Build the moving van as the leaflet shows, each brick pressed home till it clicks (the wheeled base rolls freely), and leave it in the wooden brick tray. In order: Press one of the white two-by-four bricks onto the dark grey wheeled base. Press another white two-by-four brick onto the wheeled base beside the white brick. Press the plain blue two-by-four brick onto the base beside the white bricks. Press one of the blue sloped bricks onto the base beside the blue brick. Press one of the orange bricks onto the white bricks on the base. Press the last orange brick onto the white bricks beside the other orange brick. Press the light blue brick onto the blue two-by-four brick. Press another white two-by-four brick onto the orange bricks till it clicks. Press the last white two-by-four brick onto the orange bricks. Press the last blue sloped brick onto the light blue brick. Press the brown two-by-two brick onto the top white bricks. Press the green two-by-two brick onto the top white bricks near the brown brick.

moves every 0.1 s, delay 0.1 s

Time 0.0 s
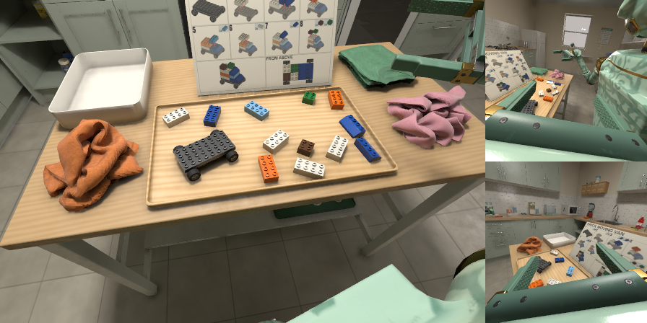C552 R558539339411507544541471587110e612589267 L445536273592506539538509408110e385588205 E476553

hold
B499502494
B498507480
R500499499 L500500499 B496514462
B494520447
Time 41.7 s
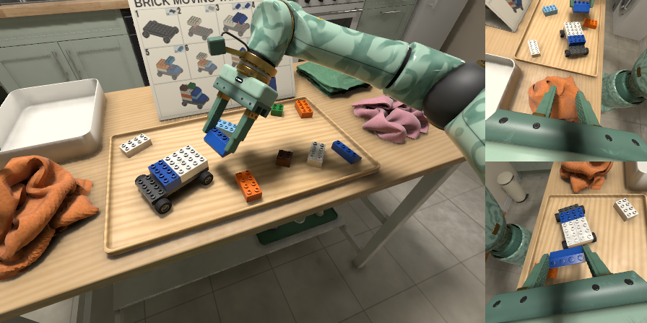C545 R480573331453578459435501576063e571542322 L409560306558579522535500406037e370540225 E479545

R449501474500496500500
R456502478500497501500
R467502484500498501500
R477501488
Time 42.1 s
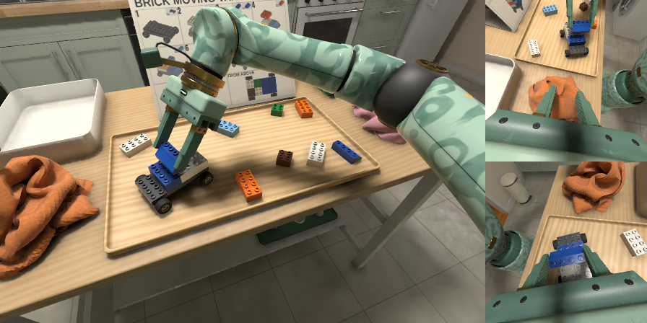C545 R462574321455578456431501573063e555543323 L409561306558579522535500406037e370540225 E479545

R488500494
hold
hold
R501500500501499500500
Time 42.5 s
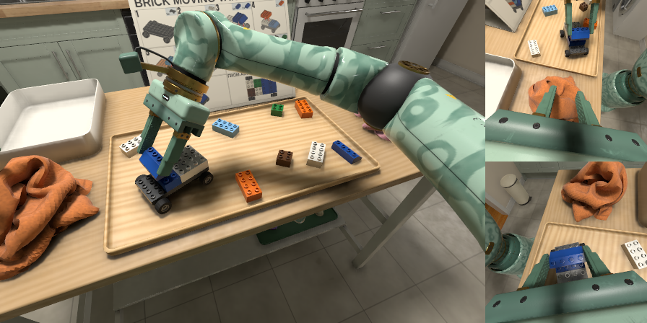C545 R458574320454578457431500573063e552543323 L409560306558579522535500406037e370540225 E479545

hold
hold
hold
R496502495
R491505490
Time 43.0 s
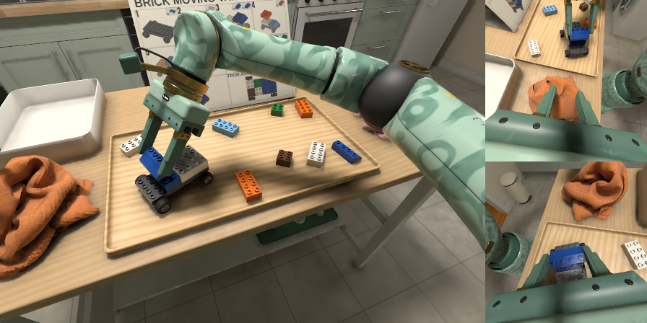C545 R458574320455578457431500572063e552543323 L409561306558579522535500406037e370540225 E479545

R488507488
R489507489
R494510493
R499513497499500501500
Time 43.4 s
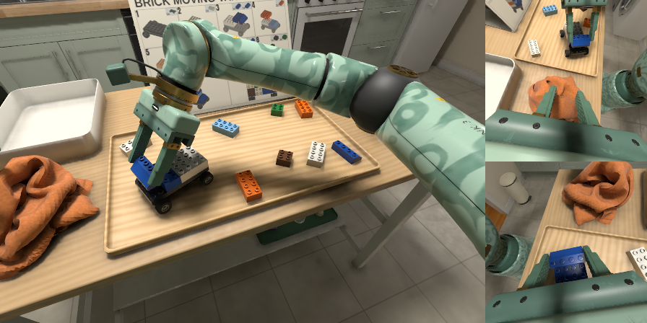C545 R454577316455578457431500572063e549545322 L409561306558579522535500406037e370540225 E479545

R501511500
R501507501
R501503500
hold
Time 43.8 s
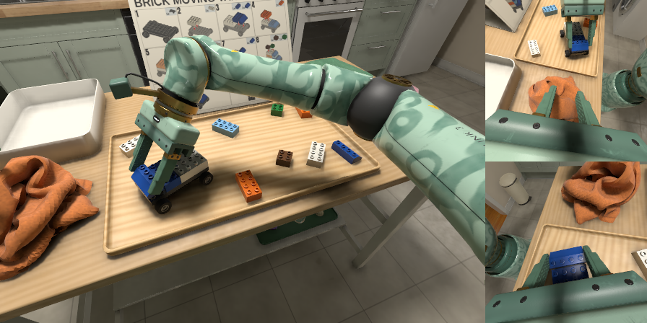C545 R454581316454577456431500572063e549548322 L409560306558579522535500406037e370540225 E479545

hold
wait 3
R501500500
R502501500501500499500
R502502500
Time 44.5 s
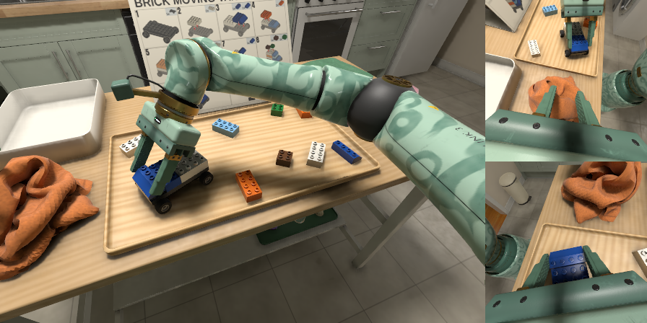C545 R454582316455578456431500572063e549548322 L409561306558579522535500406037e370540225 E479545

R501502500
R500502500
hold
R500501500
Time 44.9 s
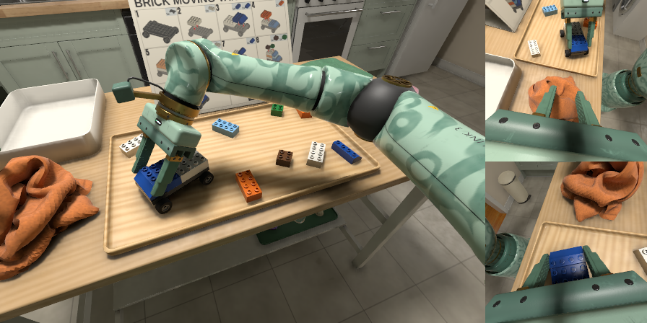C545 R454583316455578457431500572063e549548322 L408560306558579522535500406037e370540225 E479545

R501502499
R501505498
R501508498500500499500
R501512497500500498500
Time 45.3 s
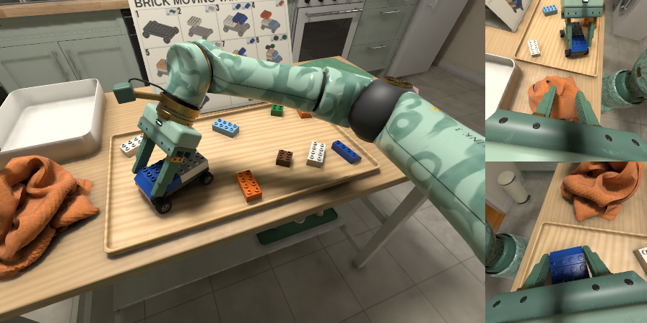C545 R454583316454578457431499572063e550548322 L408561306558579522535500406037e370540225 E479545

R501515497500500497500
R501514497
R502512498
R501507499500500498500
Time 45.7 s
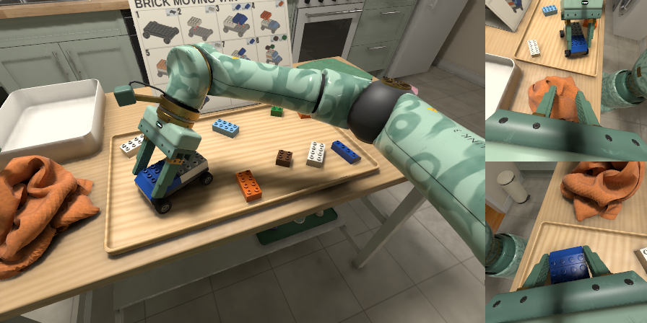C545 R454584316454578457431500572063e549549323 L408561306558579522535500406037e370540226 E479545

R501502500500500499500
R501501500500500500500
hold
hold
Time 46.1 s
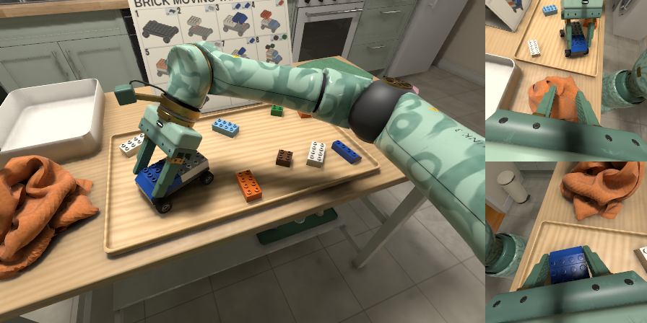C545 R455583316454578457431500572063e550548322 L409560306558579522535500406037e370540225 E479545

hold
hold
R500501499500500500510
R500501499500500500506
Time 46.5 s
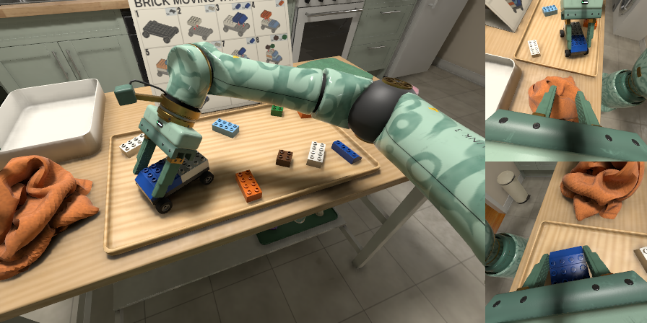C545 R454584316454578457431500572072e550548322 L409560306558579522535500406037e370540225 E479545

hold
hold
R500495499
R500485500
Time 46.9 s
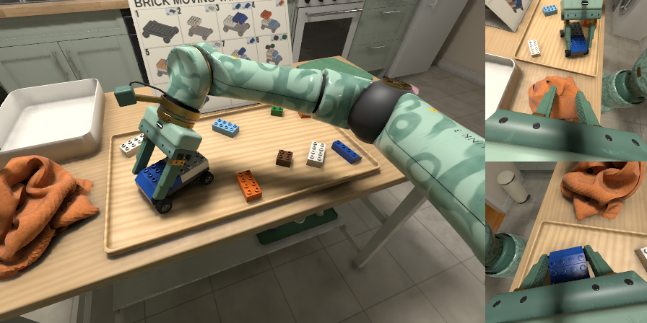C545 R454583316454578457431500572069e550548322 L409560306558579522535500406037e370540225 E479545

R506479504500502500500
R517480514500506500500
R528487523500512499485
R535492530500520499500
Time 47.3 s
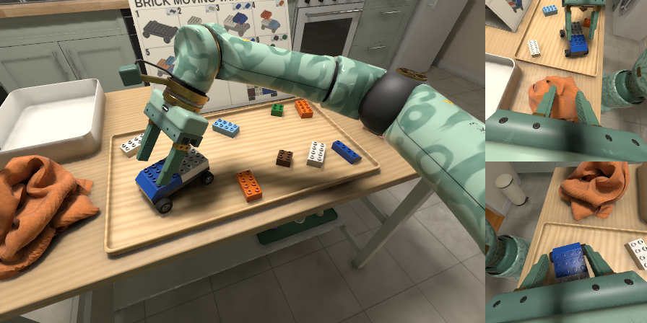C545 R460576321451578461438500578069e557545323 L409560306558579522535500406037e370540225 E479545

R538495532501527499500
R539496532501529499500
R539498532501529498500
R538499533500529498500
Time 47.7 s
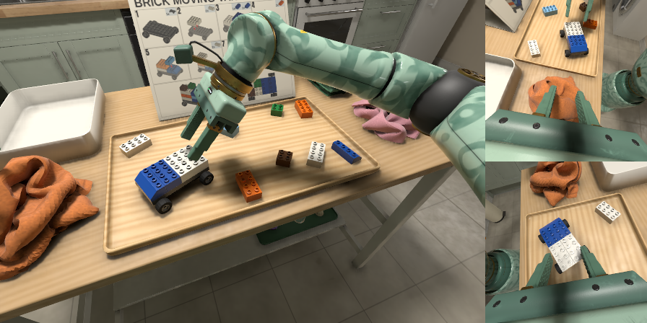C545 R476575335441579484473500596054e576545321 L408560306558579522535500406037e370540225 E479545

R538500533500529498500
R538500533500530498500
R539500533500530498500
R538501533500529499500
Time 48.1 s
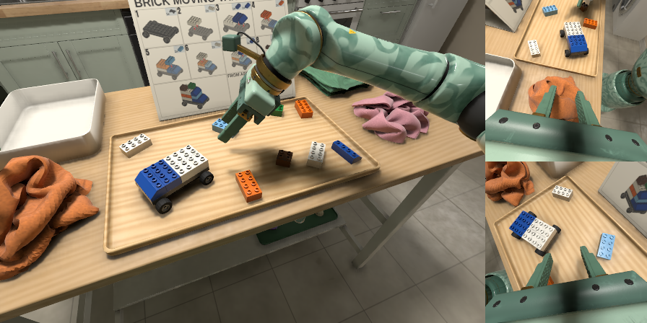C545 R492575349441581509515500599054e590544316 L408560306558579522535500406037e370540225 E479545

R538501533500529499500
R538502533500529498500
R538502533500530498500
R539503532499530498500
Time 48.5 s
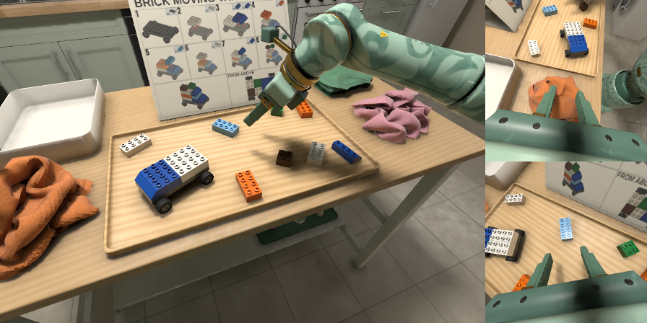C545 R508576363452582532555500584054e598543312 L408560306558579522535500406037e370540225 E479545

R539503533499530499500
R538503533499529499500
R538504533499529499500
R538504533499530499500
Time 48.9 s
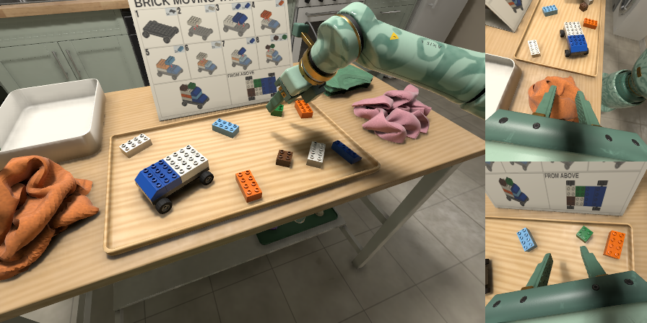C545 R524577377469583547584501554054e600543310 L408560306558579522535500406037e370540225 E479545

R536504531499528499500
R533504528499525499500
R527504523500520499500
R521504518500513499500
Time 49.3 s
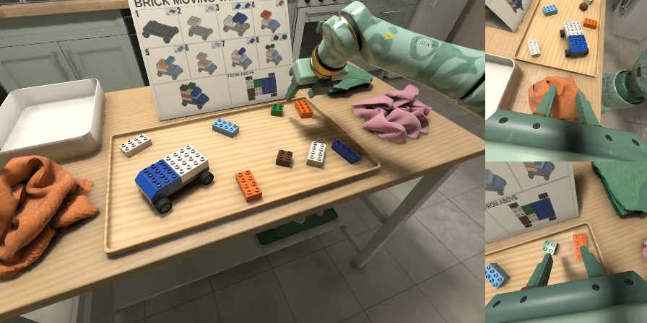C545 R538579389488584553598500521054e598543312 L409560306558579522535500406037e370540225 E479545

R514503512500507499500
hold
hold
hold
